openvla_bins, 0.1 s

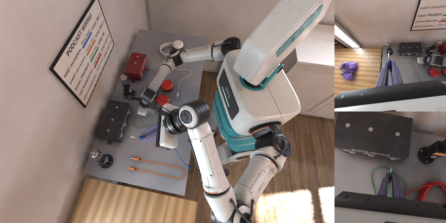R -173 14 1130, -31 36 88, 19 -88 43, 12. L -80 93 646, -57 34 74, 6 -89 45, 13. Base. Camera 1854, -1 -45 -89

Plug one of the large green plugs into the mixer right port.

126 128 129 127 129 129 0 128 128 128 128 128 128 0 128 128 128
